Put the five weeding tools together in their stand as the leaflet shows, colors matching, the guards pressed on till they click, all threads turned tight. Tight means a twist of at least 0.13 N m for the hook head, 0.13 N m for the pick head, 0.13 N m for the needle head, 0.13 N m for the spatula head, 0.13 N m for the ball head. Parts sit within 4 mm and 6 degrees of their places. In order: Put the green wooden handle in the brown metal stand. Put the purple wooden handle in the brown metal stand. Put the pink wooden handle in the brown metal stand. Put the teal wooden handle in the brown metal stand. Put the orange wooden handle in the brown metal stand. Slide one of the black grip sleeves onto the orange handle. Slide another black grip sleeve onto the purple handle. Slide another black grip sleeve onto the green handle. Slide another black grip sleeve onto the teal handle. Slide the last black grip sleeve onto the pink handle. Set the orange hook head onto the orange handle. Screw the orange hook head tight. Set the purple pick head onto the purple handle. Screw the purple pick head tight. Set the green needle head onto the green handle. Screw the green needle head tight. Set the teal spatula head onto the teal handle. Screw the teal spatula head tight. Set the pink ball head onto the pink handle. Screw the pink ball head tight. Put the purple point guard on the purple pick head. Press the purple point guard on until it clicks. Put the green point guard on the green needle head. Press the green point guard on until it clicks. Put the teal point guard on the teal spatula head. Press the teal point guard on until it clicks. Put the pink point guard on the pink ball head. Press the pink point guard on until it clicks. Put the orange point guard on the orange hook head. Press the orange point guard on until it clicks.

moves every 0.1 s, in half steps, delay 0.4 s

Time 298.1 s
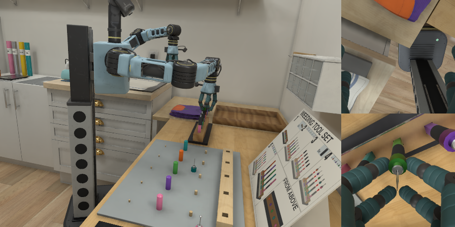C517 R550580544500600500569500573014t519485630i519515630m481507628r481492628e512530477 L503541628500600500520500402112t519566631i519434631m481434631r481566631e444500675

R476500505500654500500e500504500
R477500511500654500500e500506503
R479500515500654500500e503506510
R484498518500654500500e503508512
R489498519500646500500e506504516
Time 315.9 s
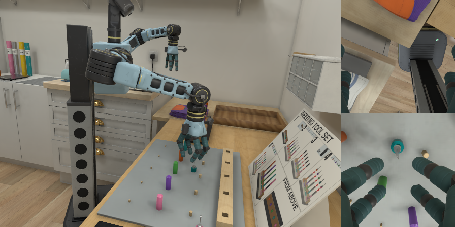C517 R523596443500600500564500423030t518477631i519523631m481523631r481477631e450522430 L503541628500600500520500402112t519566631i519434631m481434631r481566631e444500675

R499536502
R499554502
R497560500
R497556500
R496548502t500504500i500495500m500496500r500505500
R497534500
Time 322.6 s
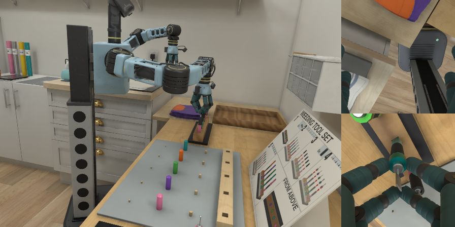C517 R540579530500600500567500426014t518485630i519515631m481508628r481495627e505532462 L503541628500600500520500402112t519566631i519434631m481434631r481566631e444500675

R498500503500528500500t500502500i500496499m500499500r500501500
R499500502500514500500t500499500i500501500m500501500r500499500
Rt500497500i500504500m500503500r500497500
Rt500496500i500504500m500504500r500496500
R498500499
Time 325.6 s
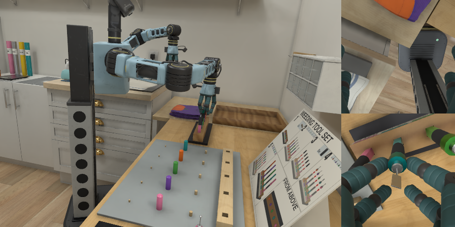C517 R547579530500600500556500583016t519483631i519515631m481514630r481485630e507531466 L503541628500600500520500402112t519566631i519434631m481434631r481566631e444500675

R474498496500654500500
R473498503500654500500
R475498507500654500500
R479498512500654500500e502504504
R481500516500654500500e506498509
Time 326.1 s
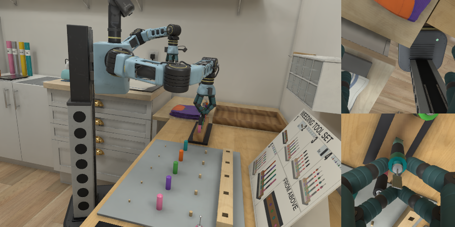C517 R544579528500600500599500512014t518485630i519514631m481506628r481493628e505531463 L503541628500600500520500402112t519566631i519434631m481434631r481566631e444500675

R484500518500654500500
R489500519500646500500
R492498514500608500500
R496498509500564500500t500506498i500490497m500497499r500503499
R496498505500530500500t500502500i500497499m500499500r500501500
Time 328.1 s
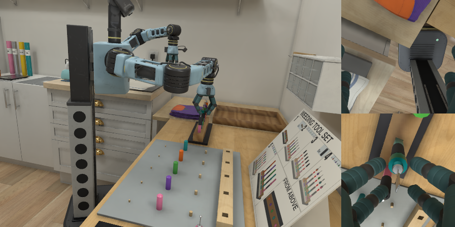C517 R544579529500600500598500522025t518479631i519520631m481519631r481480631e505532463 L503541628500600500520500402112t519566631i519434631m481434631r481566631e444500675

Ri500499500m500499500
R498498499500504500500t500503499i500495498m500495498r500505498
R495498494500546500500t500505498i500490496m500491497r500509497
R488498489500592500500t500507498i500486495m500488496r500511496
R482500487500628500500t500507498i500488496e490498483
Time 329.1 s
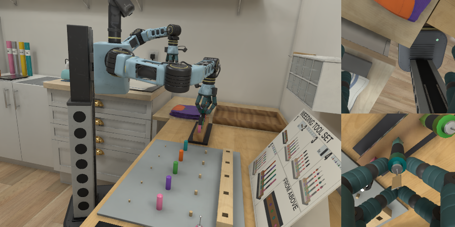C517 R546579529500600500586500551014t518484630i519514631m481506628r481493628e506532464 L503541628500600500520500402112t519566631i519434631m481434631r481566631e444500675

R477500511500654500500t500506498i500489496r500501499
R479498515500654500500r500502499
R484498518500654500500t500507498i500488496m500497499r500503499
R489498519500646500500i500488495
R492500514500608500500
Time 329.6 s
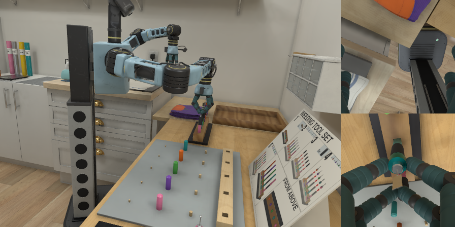C517 R541579529500600500588500452014t518485630i519514631m481506628r481493628e505532462 L503541628500600500520500402112t519566631i519434631m481434631r481566631e444500675

R496500509500564500500t500506498i500491497m500498499r500502499
R496500505500532500500t500502499i500497499m500499499r500501499
R499498502500516500500t500499500i500501500m500501500r500499500
Rt500497500i500503500m500503500r500497500
Rt500496500i500504500m500505500r500495500
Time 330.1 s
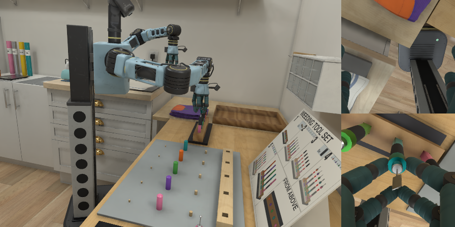C517 R539579532500600500514500401014t518484631i519514631m481506628r481493628e506533464 L503541628500600500520500402112t519566631i519434631m481434631r481566631e444500675

Rm500504500
Rt500499500i500503500m500507501r500494501
Rm500508502r500493502
Rm500507502r500494502
R498500499501492498500t501500500i500501500m500505502r500495502
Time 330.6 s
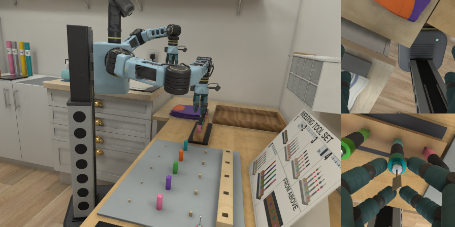C517 R539579533500600500504500400021t518481631i519518631m481510628r481489628e506533464 L503541628500600500520500402112t519566631i519434631m481434631r481566631e444500675

R500500493501454498500
R501500486500408500500m500502501r500498501e494492488
R504498481500370500500e494488488
R510498480500350500500t500499500
R514500481500344500500m500501500r500499500
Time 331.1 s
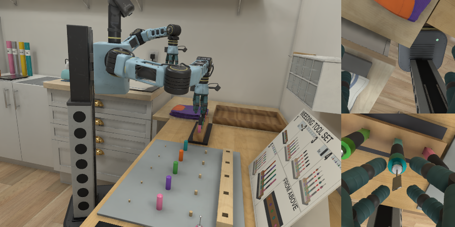C517 R539579533500600500506500400024t518480631i519520631m481518630r481481630e506533464 L503541628500600500520500402112t519566631i519434631m481434631r481566631e444500675

R519500484500342500500
R520500490500342500500
R521498495500342500500
R522498501500342500500e509494514
R522498504500342500500e509492514
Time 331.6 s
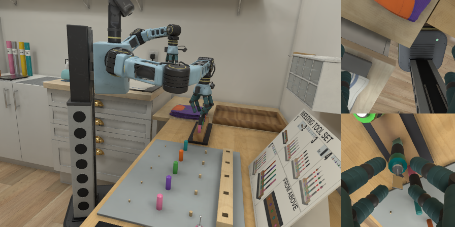C517 R541579529500600500580500440025t519479631i519521631m481520631r481480631e505532462 L503541628500600500520500402112t519566631i519434631m481434631r481566631e444500675

R520500510500342500500e512492518
R518498513500350500500t500504500i500494500m500495500r500504500e510496517
R510500510500392500500e510500517
R504500505501442498500t500504500m500495500r500504500e506496509
Rt500504500i500497500m500497500r500504500
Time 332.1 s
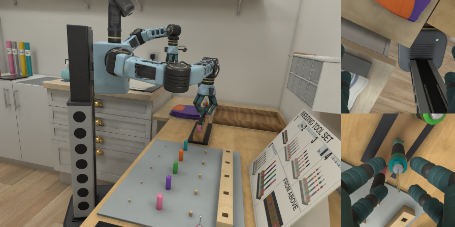C517 R545579529500600500591500541025t519479631i519521631m481520631r481479631e505531463 L503541628500600500520500402112t519566631i519434631m481434631r481566631e444500675

R498498499501504498500t500502500i500495498m500496499r500504499
R492498494500546500500t500505498i500489496m500492497r500508497
R488498489500592500500t500507497i500486494m500489495r500510495
R482498487500628500500
R479498488500646500500t500508497i500486495m500493498r500506498
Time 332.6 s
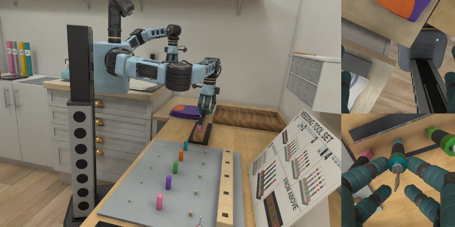C517 R547579531500600500554500584016t519484631i519516632m481515631r481485631e507531465 L503541628500600500520500402112t519566631i519434631m481434631r481566631e444500675

R476498492500652500500m500496499
R475498497500654500500e494502491
R473498503500654500500e496502495
R475500507500654500500e500498500
R477500511500654500500
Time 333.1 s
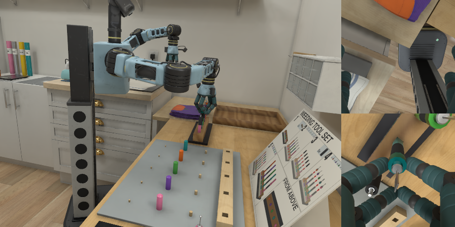C517 R545579529500600500595500532014t519484630i519514631m481506628r481493627e506531463 L503541628500600500520500402112t519566631i519434631m481434631r481566631e444500675

R479500515500654500500
R484498518500654500500
R488500521500646500500
R492500514500608500500
R496500509500564500500t500506498i500490496m500498499r500502499
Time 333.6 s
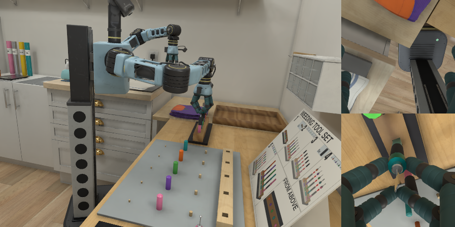C517 R540579530500600500576500435013t519484630i519514631m481506628r481493628e505532462 L503541628500600500520500402112t519566631i519434631m481434631r481566631e444500675

R498498503500530500500t500502500i500497499m500499500r500501500
R497498500500508500500t500499500i500501500m500501500r500499500
R500498493500462500500t500497500i500503500m500503500r500497500e500490497
R502500487500412500500t500496500i500504500m500504500r500496500
R507500480502370501500
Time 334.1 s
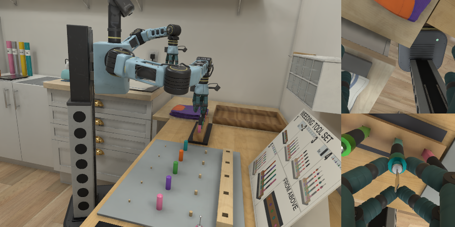C517 R539579533500600500509500400014t519484630i519514631m481506628r481493628e506533464 L503541628500600500520500402112t519566631i519434631m481434631r481566631e444500675

R510500480502350501500t500499500i500504500m500507501r500494501
R514498481500344500500m500508502r500493502
R517498483500342500500m500508502r500493502e498494496
R520500490500342500500m500506502r500495502e502490501
R522500494500342500500r500496501
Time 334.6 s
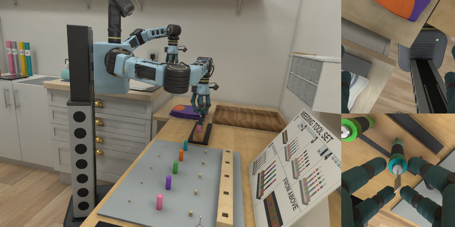C517 R539579531500600500549500413023t519480631i519519631m481510628r481489628e505532463 L503541628500600500520500402112t519566631i519434631m481434631r481566631e444500675

R522498501500342500500t500499500
R521498505500342500500
R520498510500342500500m500501500
R518500513500350500500t500504500i500494499m500495500r500504500
R512500511501392498500m500495500
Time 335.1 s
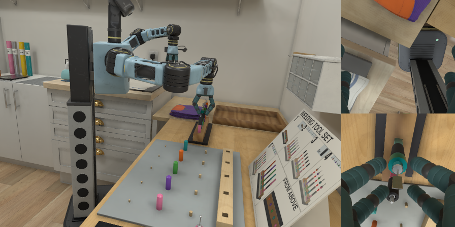C517 R543580529500600500600500500025t519480631i519521631m481519631r481481630e505531462 L503541628500600500520500402112t519566631i519434631m481434631r481566631e444500675

R504500505501442498500t500504500
Rt500504500i500497500m500497500r500504500
R497498498500504500500t500502499i500496499m500496499r500504499
R495498494500546500500t500505498i500491497m500491497r500508497e498496496
R488498489500592500500t500507497i500487495m500489495r500510496e496496492
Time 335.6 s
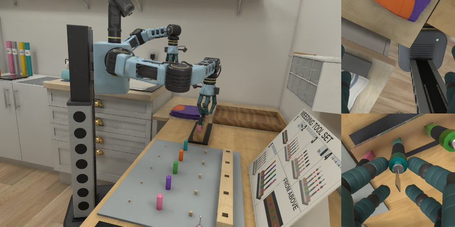C517 R547580530500600500558500581018t519483631i519517631m481516631r481483631e507531466 L503541628500600500520500402112t519566631i519434631m481434631r481566631e444500675

R482498487500628500500e494494488
R477498488500646500500t500508497i500487495m500494497r500506498
R474498491500652500500t500508498m500496499r500504499
R475498497500654500500
R474498501500654500500
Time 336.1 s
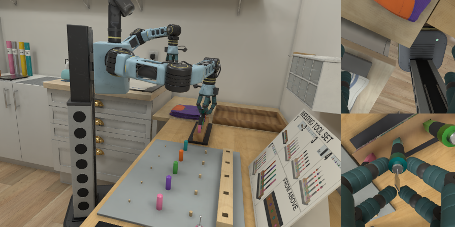C517 R546580530500600500575500566014t519485630i519515630m481506628r481492628e506531465 L503541628500600500520500402112t519566631i519434631m481434631r481566631e444500675

R475498507500654500500
R477498511500654500500t500507498i500488496m500497499r500503499e502500504
R481500516500654500500t500506498i500489496m500498499r500502499
R484500518500654500500i500490497r500501500
R488500521500646500500t500505498i500491497m500499500
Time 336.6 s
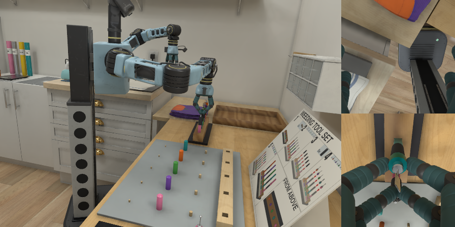C517 R542579529500600500596500471014t518485631i519515630m481506628r481493628e505532462 L503541628500600500520500402112t519566631i519434631m481434631r481566631e444500675

R492500514500608500500m500500499r500500499
R496500509500564500500t500504499i500494498m500500499r500500499
R498498503501530498500t500501500i500498499m500499500r500501500
R499498502501516498500t500499500i500501500m500501500r500499500
Rt500497500i500503500m500503501r500497501
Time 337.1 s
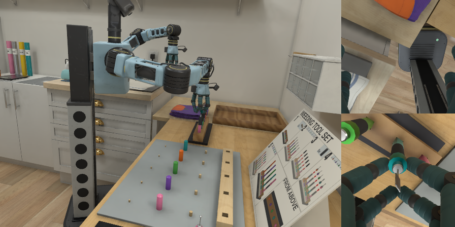C517 R539579532500600500526500403014t518485631i519515631m481506628r481492629e505533463 L503541628500600500520500402112t519566631i519434631m481434631r481566631e444500675

Rt500495500i500505500m500505501r500495501
Ri500504500m500504500
Rt500499500i500502500m500508501r500494501
Ri500501500m500508502r500493502
Rm500507502
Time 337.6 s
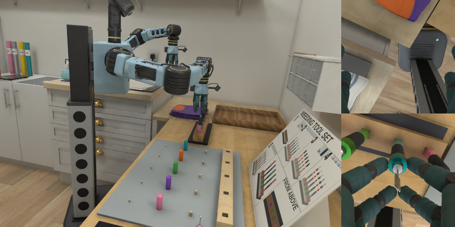C517 R539579533500600500504500400019t518482631i519517631m481508628r481490629e506533464 L503541628500600500520500402112t519566631i519434631m481434631r481566631e444500675

R497500498500492500500m500505501r500496501
R499500492500452500500t500499500m500503501r500497501
R501500486500406500500e496492492
R507498480500370500500e494492488
R510498480500352500500m500501500r500499500e496492492
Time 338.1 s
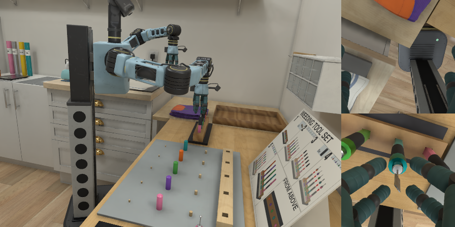C517 R539579533500600500504500400024t518480631i519520631m481518630r481482631e506533464 L503541628500600500520500402112t519566631i519434631m481434631r481566631e444500675

R514498481500346500500e496494492
R517500483500342500500e498496496
R520500490500342500500e504496505
R521500495500342500500e504496505
R522498501500342500500e509494514
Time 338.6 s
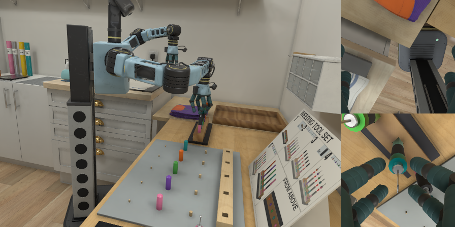C517 R540579530500600500566500425025t518479631i519520631m481520631r481480631e505532463 L503541628500600500520500402112t519566631i519434631m481434631r481566631e444500675

R522498504500342500500
R520498510501342498500
R518500513501350498500t500505500i500495500m500495500r500505500
R512500511501394498500
Rt500505500i500495500r500505500
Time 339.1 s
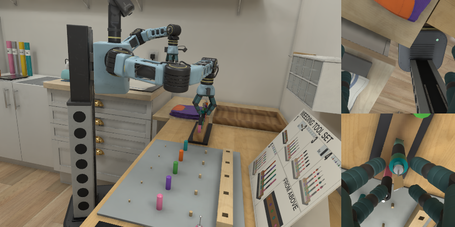C517 R544580529499600500598500521025t518479631i519520631m481520631r481479631e505531463 L503541628500600500520500402112t519566631i519434631m481434631r481566631e444500675

R500498500500480500500t500502499i500497499r500503499
R497498498500504500500t500504498i500492497m500493497r500507497
R492498494500546500500t500507497i500488495m500489495r500511495
R487498491500592500500t500508497i500487495m500489496r500511496e496496492
R481498489500628500500
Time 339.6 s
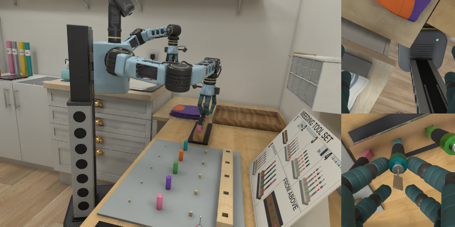C517 R547580531500600500555500583016t518484631i519516631m481516631r481484631e507531465 L503541628500600500520500402112t519566631i519434631m481434631r481566631e444500675

R478498489500646500500
R474500491500650500500
R474500496500652500500
R474498501500654500500e496502495
R476498505500654500500e500498500
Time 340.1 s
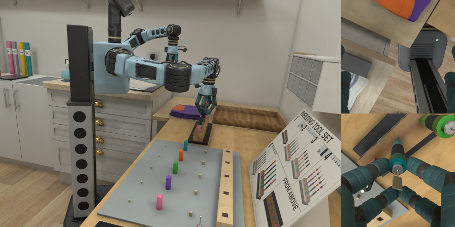C517 R545580529500600500587500550014t518485630i519515630m481507628r481494628e506531464 L503541628500600500520500402112t519566631i519434631m481434631r481566631e444500675

R479498512500654500500
R481498516500654500500
R484500518500654500500
R489500519500646500500
R492500514500608500500
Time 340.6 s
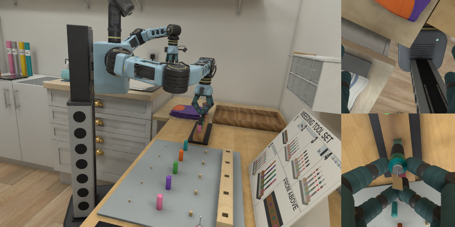C517 R541580529500600500588500452014t518485630i519515630m481507628r481494628e505532462 L503541628500600500520500402112t519566631i519434631m481434631r481566631e444500675

R494498508500564500500t500506498i500491497m500498499r500502499
R496498505500530500500t500502500i500497499m500499500r500501500
R497498500500508500500t500499500i500501500m500501500r500499500
R500500493500462500500t500497500i500503500m500503500r500497500e500490497
R503500485500412500500t500496500i500503500m500504500r500496500
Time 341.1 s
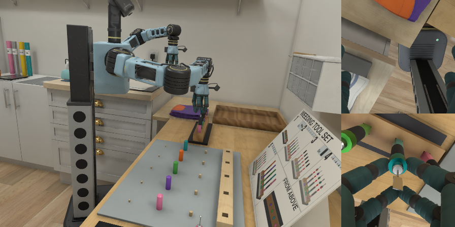C517 R539580532500600500514500401014t518485630i519515630m481507628r481494628e506533464 L503541628500600500520500402112t519566631i519434631m481434631r481566631e444500675

R507500480500370500500r500497500
R510498480500350500500t500499500i500502500m500506501r500493501
R514498481502344501500i500502500m500507502r500492502
R517498483500344500500t500499500m500507502r500492502
R520500490500342500500m500506502r500494502e502492501
